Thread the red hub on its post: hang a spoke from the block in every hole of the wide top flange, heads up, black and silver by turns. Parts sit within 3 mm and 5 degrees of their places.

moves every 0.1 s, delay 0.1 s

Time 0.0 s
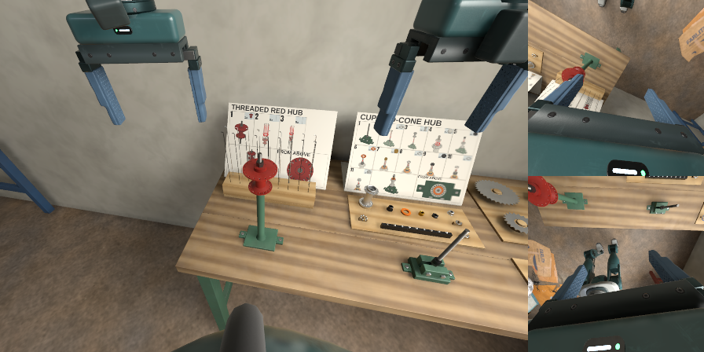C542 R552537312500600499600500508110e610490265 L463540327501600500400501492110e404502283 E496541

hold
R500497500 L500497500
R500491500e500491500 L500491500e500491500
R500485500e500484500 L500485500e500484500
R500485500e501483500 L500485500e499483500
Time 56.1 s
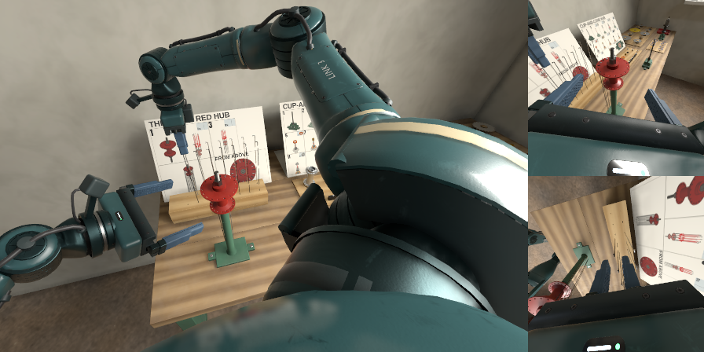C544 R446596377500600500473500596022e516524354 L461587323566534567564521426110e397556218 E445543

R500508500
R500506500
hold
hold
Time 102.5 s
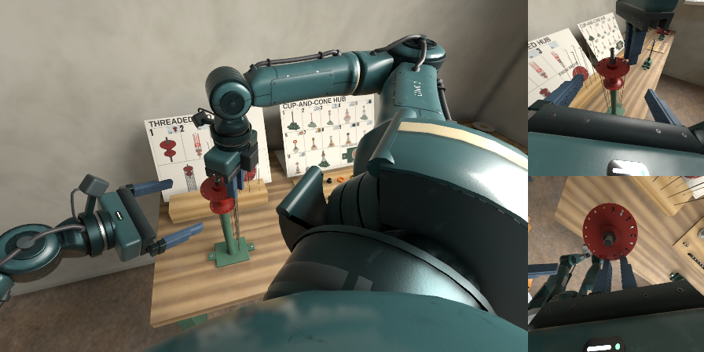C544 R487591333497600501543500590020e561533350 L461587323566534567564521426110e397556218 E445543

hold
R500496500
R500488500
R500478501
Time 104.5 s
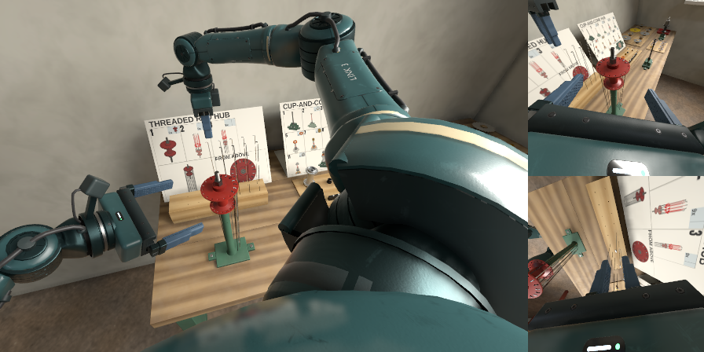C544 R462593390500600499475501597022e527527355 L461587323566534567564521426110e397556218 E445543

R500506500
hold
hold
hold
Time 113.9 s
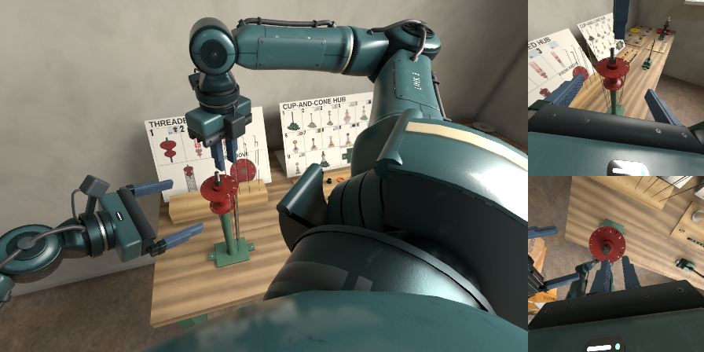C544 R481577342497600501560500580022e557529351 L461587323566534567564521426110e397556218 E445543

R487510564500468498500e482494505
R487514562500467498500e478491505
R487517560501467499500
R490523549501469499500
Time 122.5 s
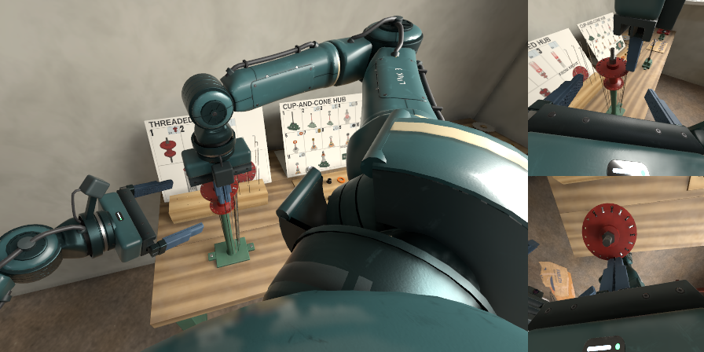C544 R481592328499600503592500539001e551528352 L461587323566534567564521426110e397556218 E445543

hold
hold
hold
hold
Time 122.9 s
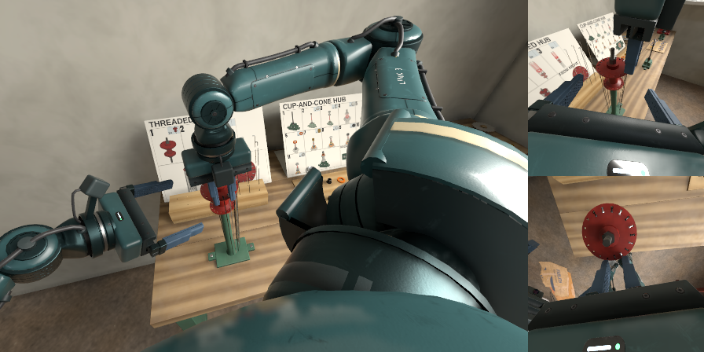C544 R481592328498600503592500539022e551528352 L461587323566534567564521426110e397556218 E445543

R500495500
R500487500
R500477501
R500468503
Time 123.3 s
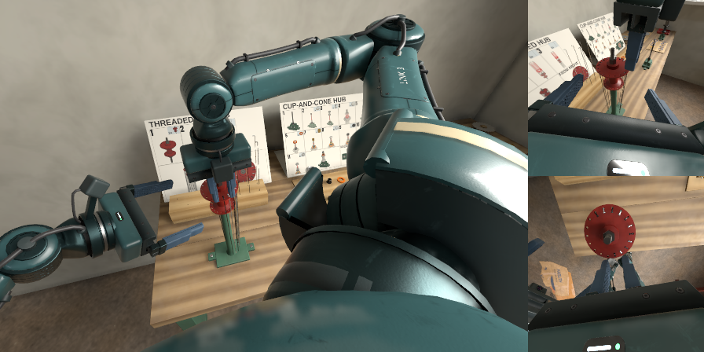C544 R481588328498600503592500539022e552527352 L461587323566534567564521426110e397556218 E445543

R498470513500496499500
R495481528500489499500
R492492543499479499500
R491499555499471499500
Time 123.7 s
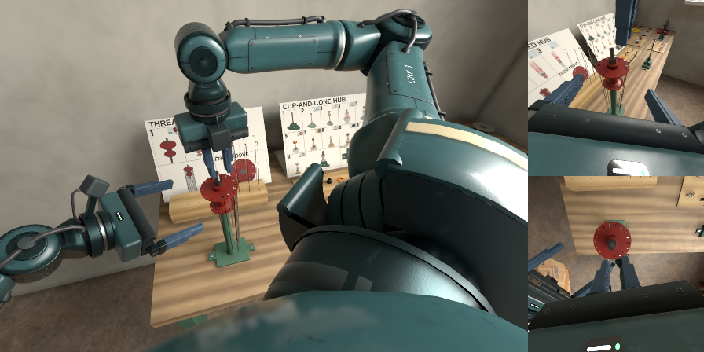C544 R479577336499600503587500549022e553526352 L461587323566534567564521426110e397556218 E445543

R490503561500465499500
R490507562500463499500e492497502
R490509562500462499500
R489509562500462499500
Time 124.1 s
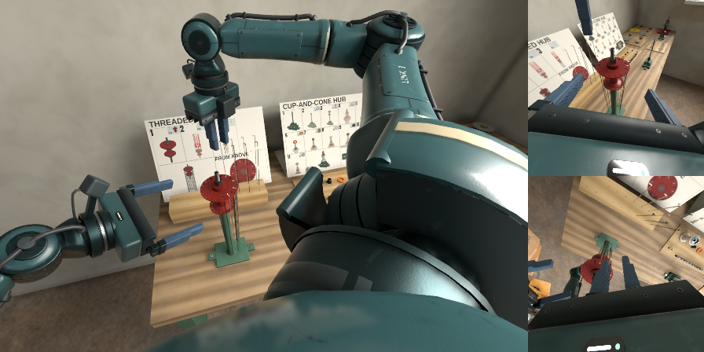C544 R475579362499600500552500585022e551526352 L461587323566534567564521426110e397556218 E445543

R489513560500462499500
R490516557501463500500
R492521547501465500500
R494528530501470499500
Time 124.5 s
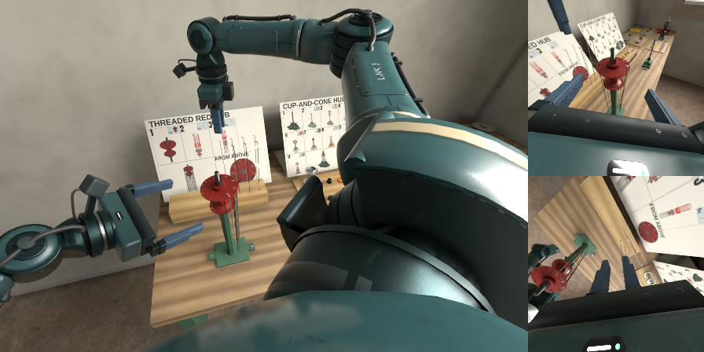C544 R471586389500600499494501600022e538527355 L461587323566534567564521426110e397556218 E445543

R496528515502479500500e487507503
R498522506502489500500e495504501
R500513501501496500500e499501500
R500506500
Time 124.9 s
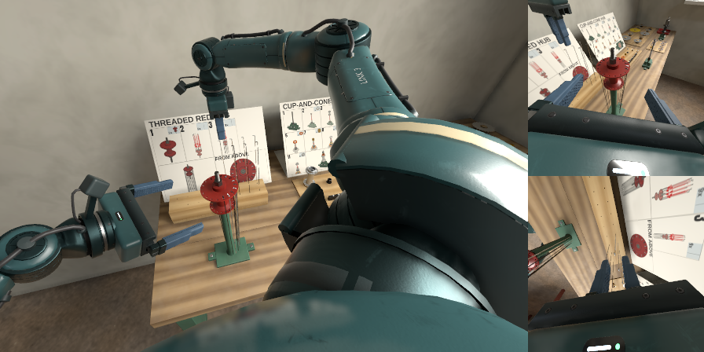C544 R470595393500600500474500597022e534529356 L461587323566534567564521426110e397556218 E445543

hold
hold
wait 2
R500504500
R500508500
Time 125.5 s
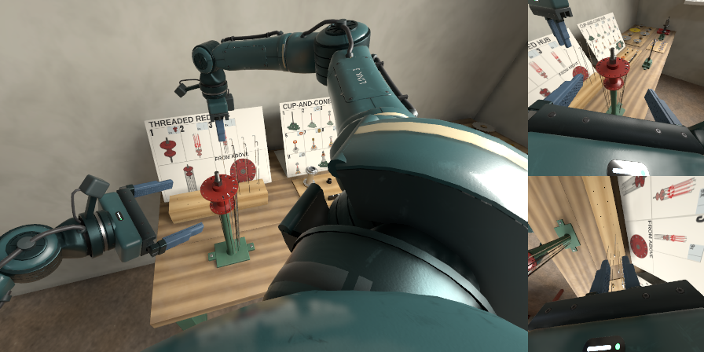C544 R470596393500600500474500597022e534529356 L461587323566534567564521426110e397556218 E445543

R500509500
R500507500
hold
hold
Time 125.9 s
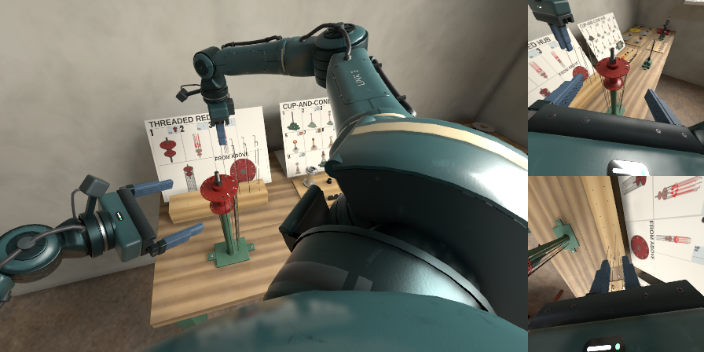C544 R470599393500600500474500597022e534530356 L461587323566534567564521426110e397556218 E445543

hold
R500500500500499500478
hold
R500500500500500500500
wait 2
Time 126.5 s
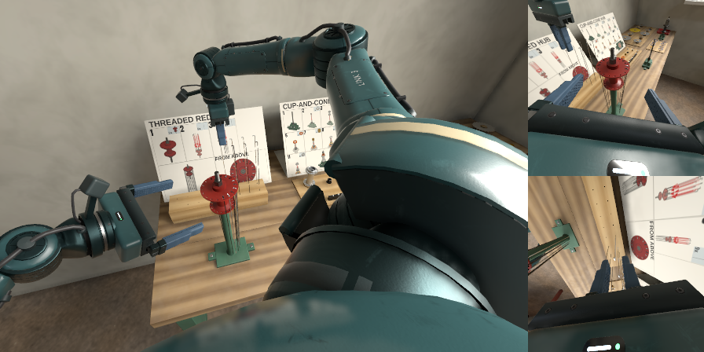C544 R470599393500600500473500596022e534530356 L461587323566534567564521426110e397556218 E445543

hold
hold
hold
hold
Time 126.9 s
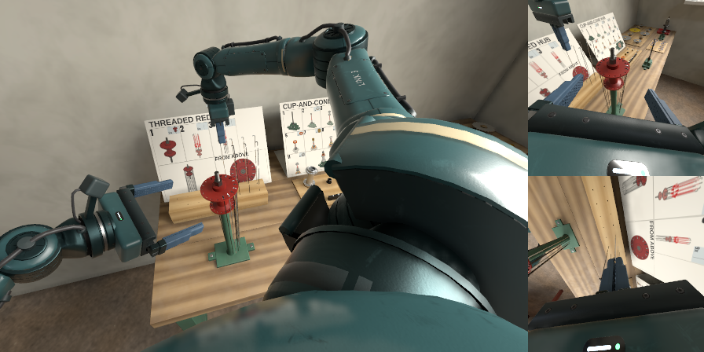C544 R470599393500600500474500596001e534530356 L461587323566534567564521426110e397556218 E445543

hold
R500496500
R500488500
R500475500
R499461500
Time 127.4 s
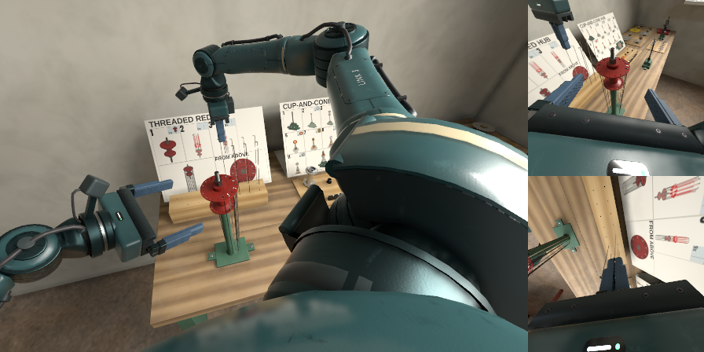C544 R470597393500600500474500596001e534530356 L461587323566534567564521426110e397556218 E445543

R500450497500502500500
R503444491500506500500e506481496
R507443482500514500500e513480494
R510445472500523500500e516483494
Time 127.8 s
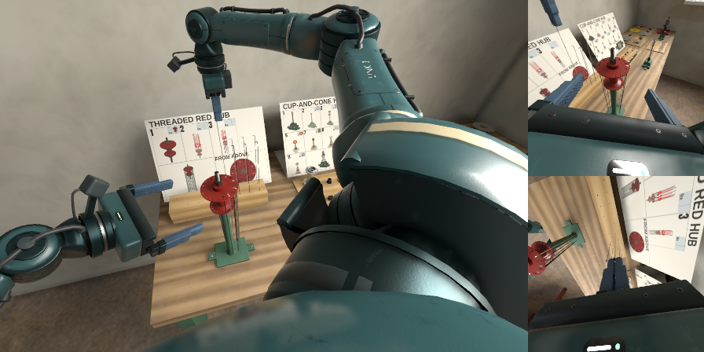C544 R470577391500600500477500597001e536524354 L461587323566534567564521426110e397556218 E445543

R513449465499529500500e518487494
R514451463499533501500e517488494
R513451463500536501500e515488493
R513450462500537501500e511486493
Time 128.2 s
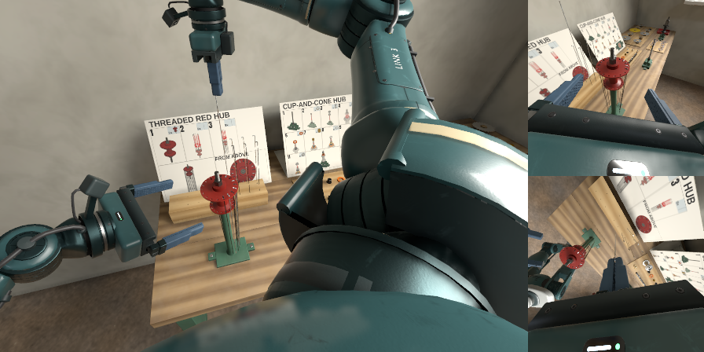C544 R475554378499600500517500599001e544517352 L461587323566534567564521426110e397556218 E445543

R512450461499537501500e508483492
R512451460499537500500e505480491
R512458456500536500500e506477488
R512468448500536500500e511477486
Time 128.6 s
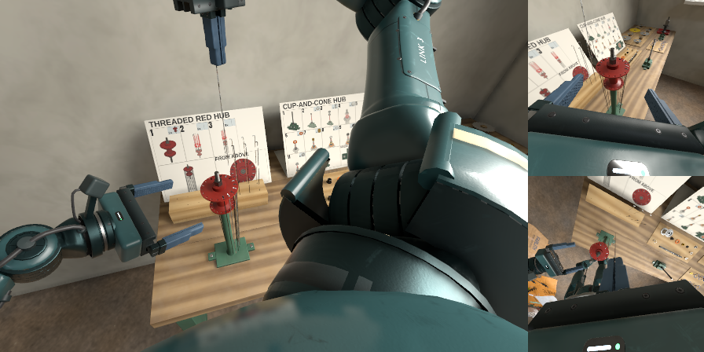C544 R480533361498600502566500575001e548510348 L461587323566534567564521426110e397556218 E445543

R508481442500536500500e510479486
R500493441500536501500e504480487
R490500448500532501500e495479488
R482504459499526500500e486480491
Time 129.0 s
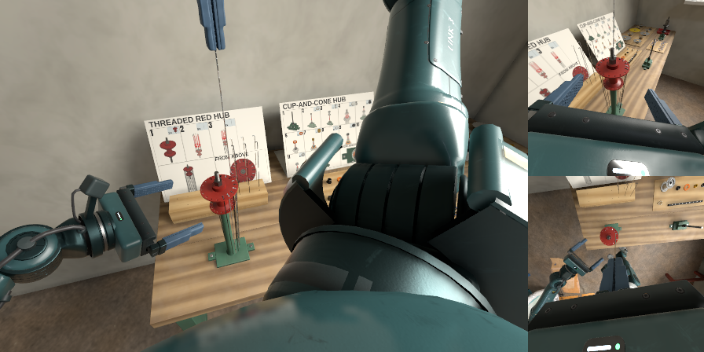C544 R484523338499600504595500532001e551501343 L461587323566534567564521426110e397556218 E445543

R481507473499517500500e483488497
R487511486499508500500e489499503
R494510495499503500500e495504504
R498506499
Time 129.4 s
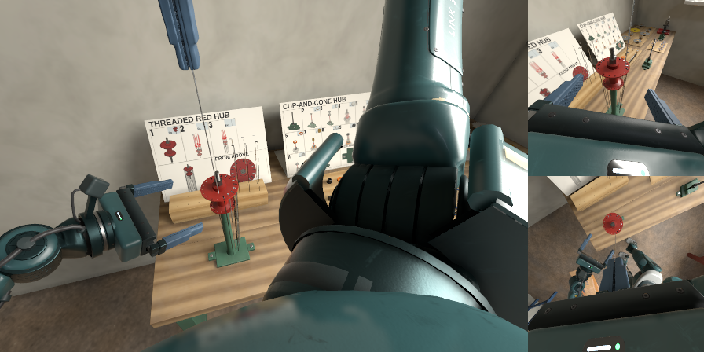C544 R477527325500600504600499505001e546496341 L461587323566534567564521426110e397556218 E445543

hold
hold
R500500500
hold
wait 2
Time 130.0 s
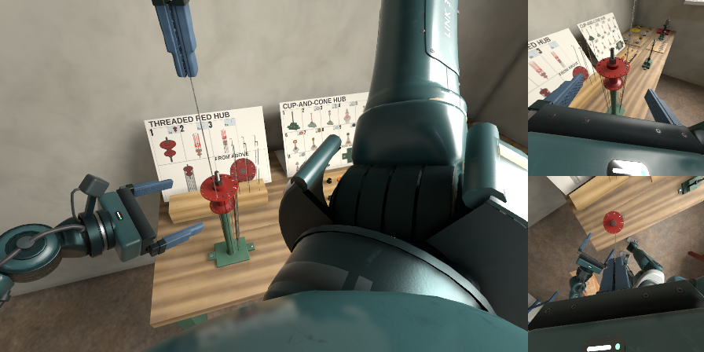C544 R477527325500600504600500505001e545496341 L461587323566534567564521426110e397556218 E445543

R500501500
R499502500
R499504500
R500505500
R500506500
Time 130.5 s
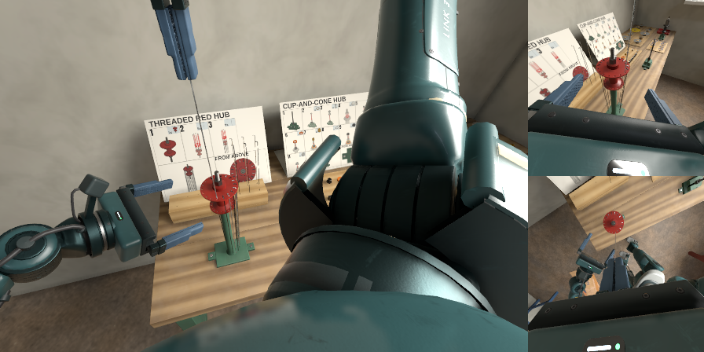C544 R477529325500600504600500505001e546497341 L461587323566534567564521426110e397556218 E445543

R500506500
hold
hold
hold
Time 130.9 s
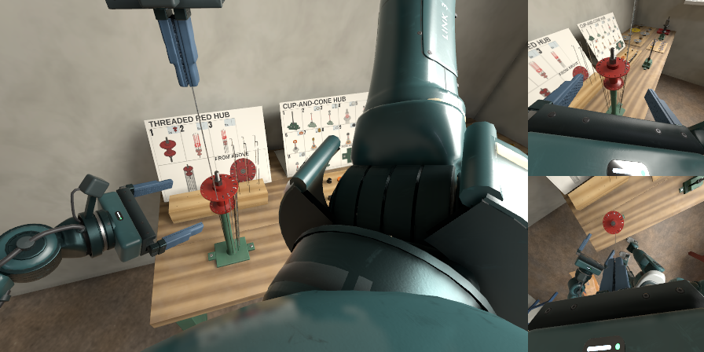C544 R477530325500600504600500505001e546498342 L461587323566534567564521426110e397556218 E445543

R500508500
R500518500
R500532501
R500544502e506516509
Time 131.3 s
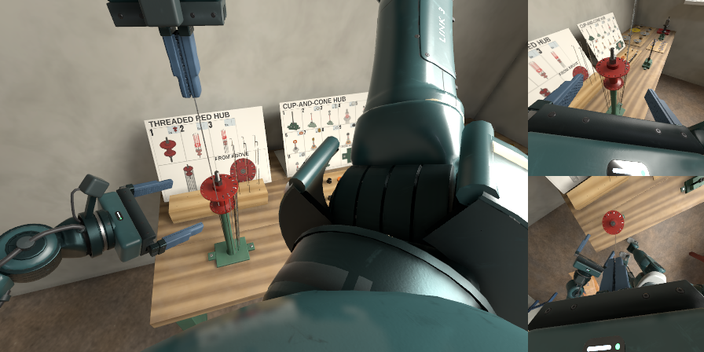C544 R477535325500600504600500505001e546499343 L461587323566534567564521426110e397556218 E445543

R500551503e506518509
R500553502e504520510
R500553502e502522510
R500553502e500525511
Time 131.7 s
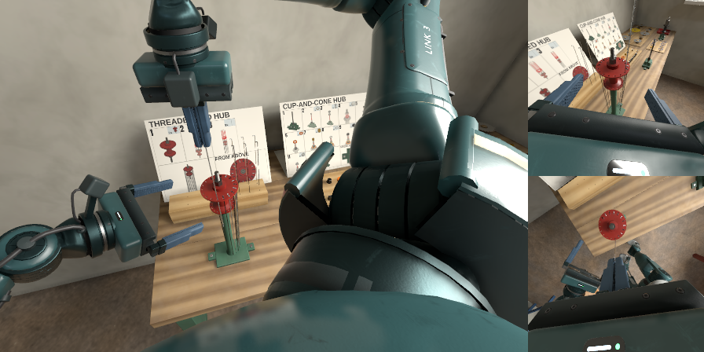C544 R477558326500600504600499505001e548507347 L461587323566534567564521426110e397556218 E445543

R500553502
R500552502500500501500
R500546501e498523508
R500539501e497521507
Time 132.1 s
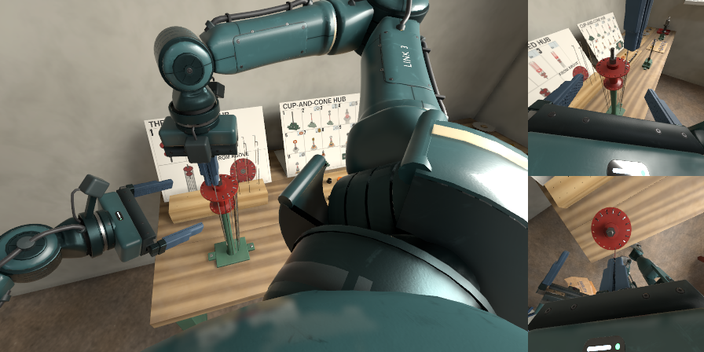C544 R477580327500600504600500505001e547517351 L461587323566534567564521426110e397556218 E445543

R500528501e498517505
R500517501e500512503
R500508500e499506501
Re499501500
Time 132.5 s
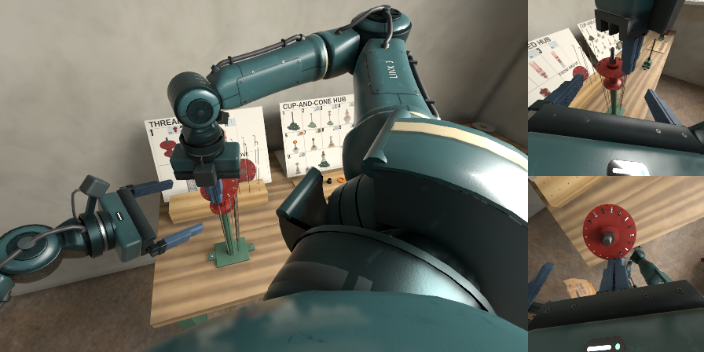C544 R477591327500600504600500505001e546524353 L461587323566534567564521426110e397556218 E445543

hold
hold
hold
R500500500500500500521
hold
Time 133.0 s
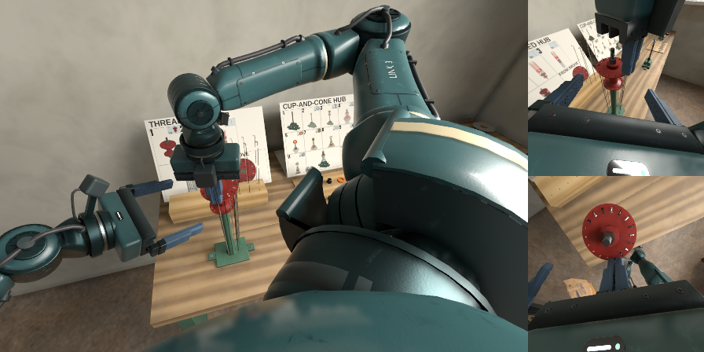C544 R477591327500600504600500505001e546525353 L461587323566534567564521426110e397556218 E445543

hold
hold
hold
hold
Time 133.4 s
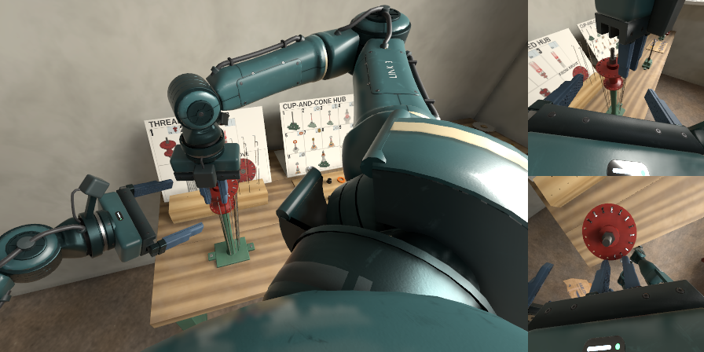C544 R477591327500600504600500505022e546525353 L461587323566534567564521426110e397556218 E445543

R500495500
R500486500
R500475502
R501467506500499500500
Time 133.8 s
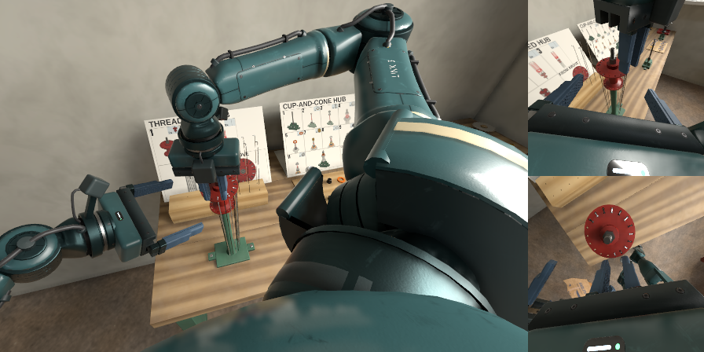C544 R477587327500600504600500505022e546524353 L461587323566534567564521426110e397556218 E445543

R502471518499491500500
R503483535499478499500
R503495549499467499500
R504502555500460499500
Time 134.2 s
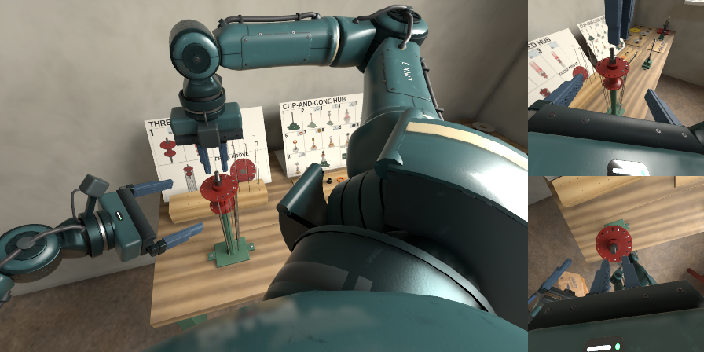C544 R478577338499600503596500526022e551524352 L461587323566534567564521426110e397556218 E445543

R504504557500456499500
R504507557500454499500e502504500
R504510558500454499500e497500501
R504513557500453499500
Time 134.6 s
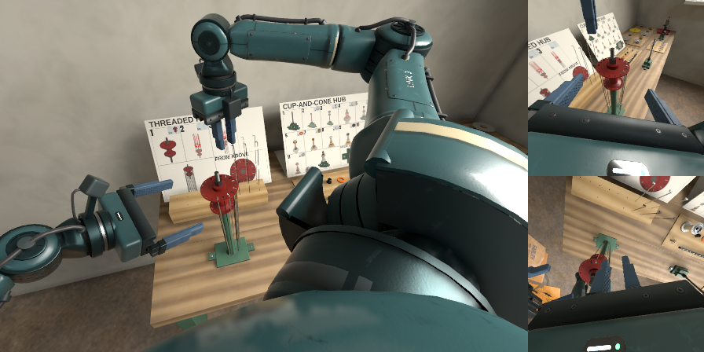C544 R480580362498600500561501579022e555529352 L461587323566534567564521426110e397556218 E445543

R503515556500452499500
R502521547501453499500
R501529533502456499500
R501530518501467499500
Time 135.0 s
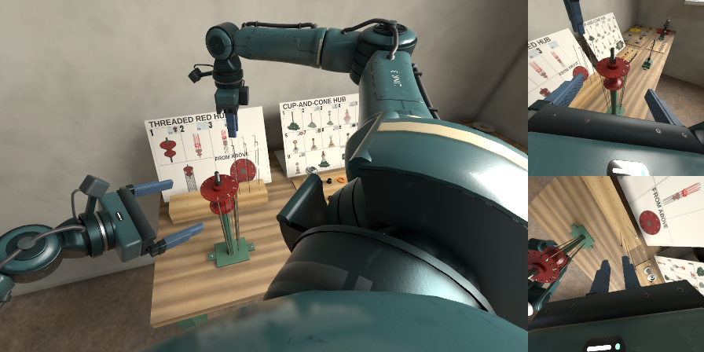C544 R481589385500600499490501599022e549530353 L461587323566534567564521426110e397556218 E445543

R500524507501482500500e496501501
R499514502501493500500e499500500
R499505500
hold
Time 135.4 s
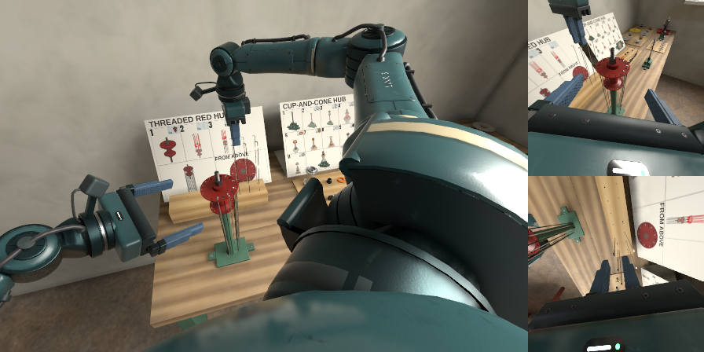C544 R481596387500600500473500596022e548531354 L461587323566534567564521426110e397556218 E445543

hold
hold
R500505499
R500509499
R501509499
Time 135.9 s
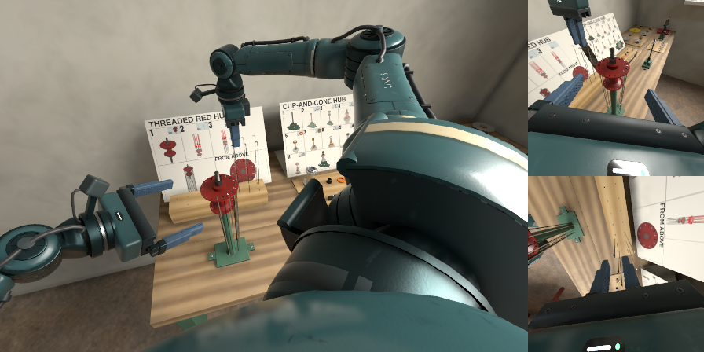C544 R481597386500600500474500596022e548531354 L461587323566534567564521426110e397556218 E445543

R500507500
hold
hold
hold
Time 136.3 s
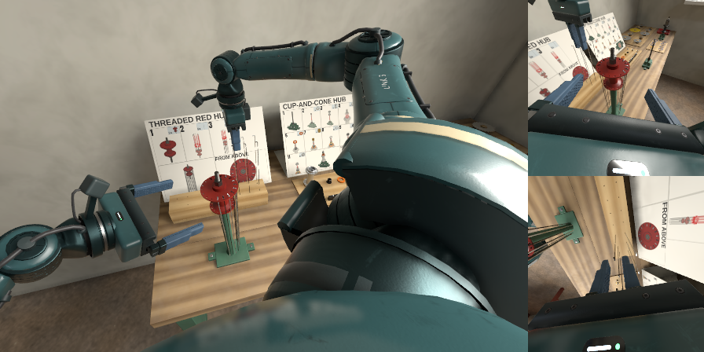C544 R481600386500600500474500596022e547532354 L461587323566534567564521426110e397556218 E445543

R500500500500500500478
hold
hold
hold
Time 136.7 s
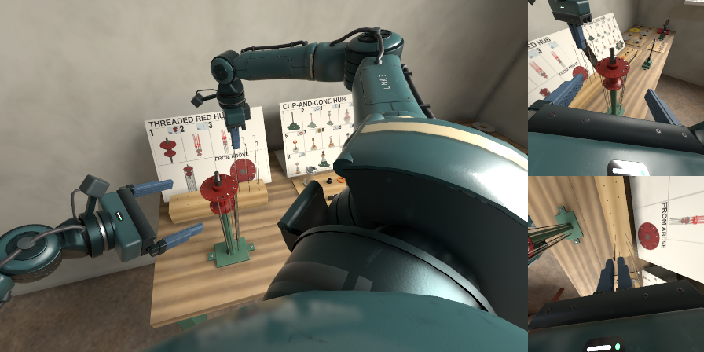C544 R481600386500600500474500596001e547532354 L461587323566534567564521426110e397556218 E445543

hold
hold
R500495500
R500486500
R500471499
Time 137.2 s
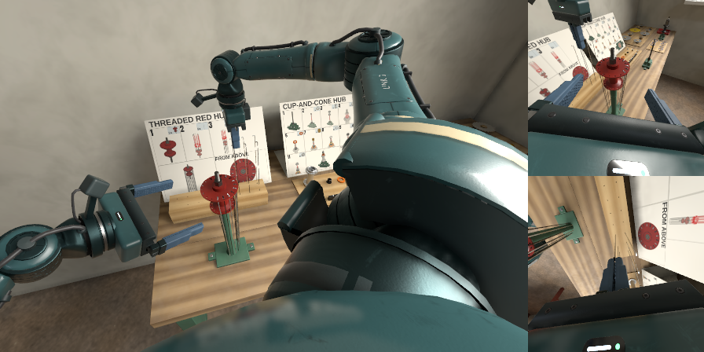C544 R481599386500600500474500596001e547532354 L461587323566534567564521426110e397556218 E445543

R499456499
R498445495500504500500e499484498
R496438488500512500500e498480497
R494438479500523500500e497481497
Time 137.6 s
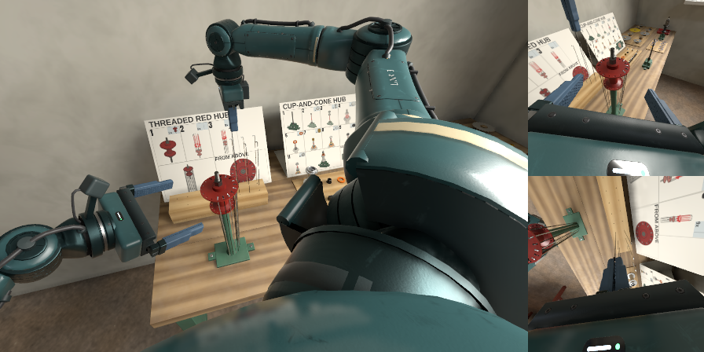C544 R481582385500600500476500597001e548528353 L461587323566534567564521426110e397556218 E445543

R491440471500534501500e495481497
R490443466500542501500e494479496
R490443464500547501500e491476495
R488443463500548501500e487472493
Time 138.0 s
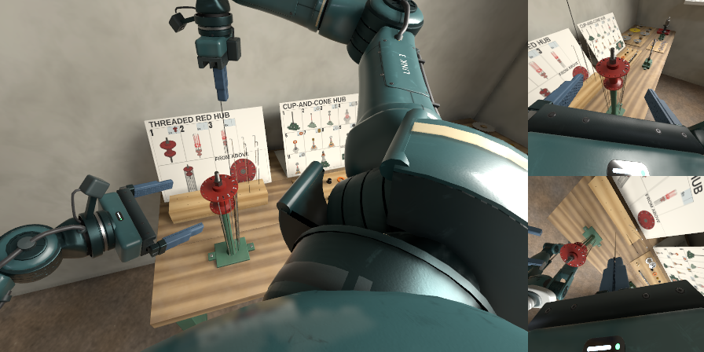C544 R477556374499600501521500598001e547519352 L461587323566534567564521426110e397556218 E445543

R487444463500548501500e484469491
R486447459500549501500e483466488
R484455452500549501500e483466486
R485470444500549501500e487467483
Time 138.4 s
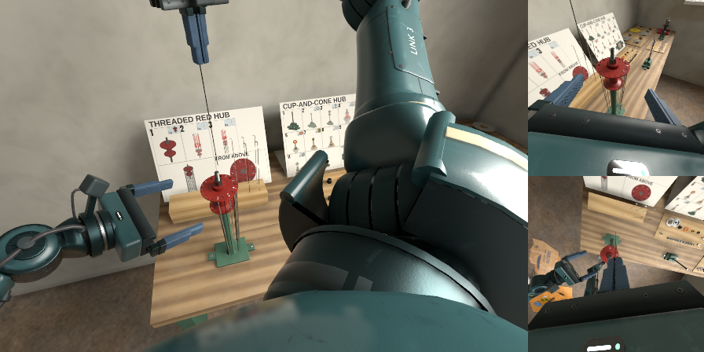C544 R471529355499600502585500552001e539502346 L461587323566534567564521426110e397556218 E445543

R489487439500548501500e493471482
R499498444500544500500e501479485
R512503456500536500500e510488490
R516507471500525501500
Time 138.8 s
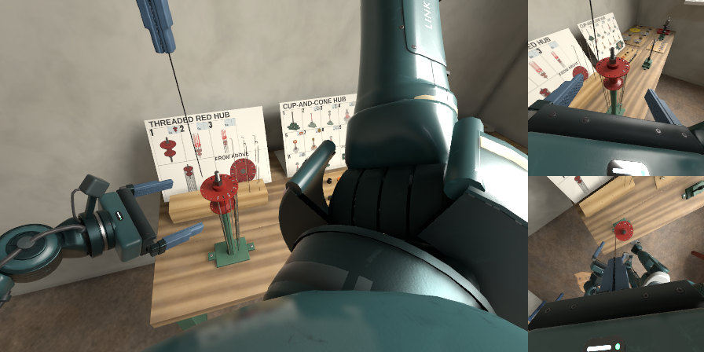C544 R469523332501600504599499489001e539493340 L461587323566533567564521426110e397556218 E445543

R511511485499514501500
R504511495
R501507499499501500500
hold
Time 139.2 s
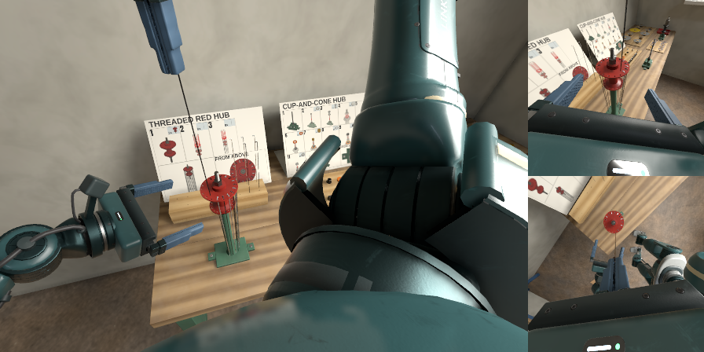C544 R472527325501600504596500471001e542493340 L461587323566534567564521426110e397556218 E445543

hold
hold
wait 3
R500501500
R499503501
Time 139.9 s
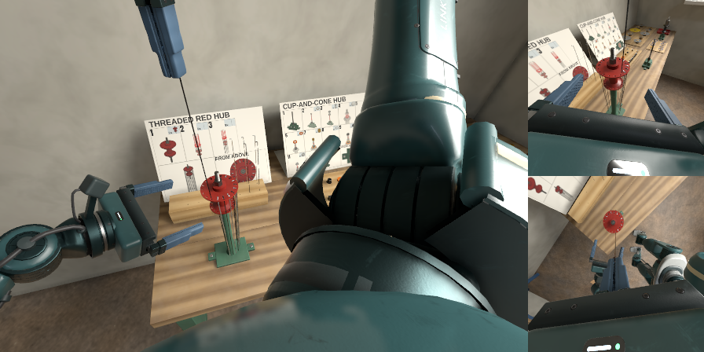C544 R473527325501600503596500471001e542494340 L461587323566534567564521426110e397556218 E445543

R499505501
R500506501
R500506501
R500505500
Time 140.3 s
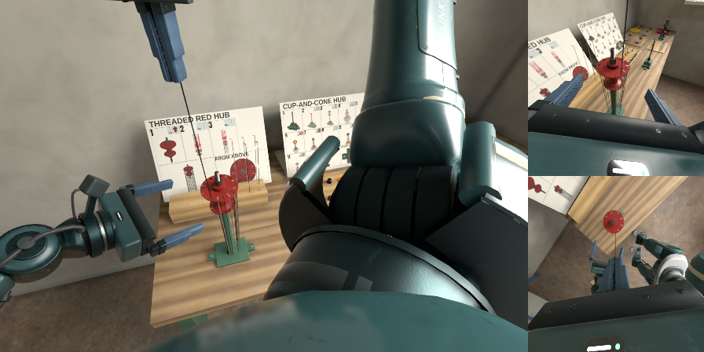C544 R473529326501600503596500471001e542495341 L461587323566534567564521426110e397556218 E445543

hold
hold
R500501500
R500508500
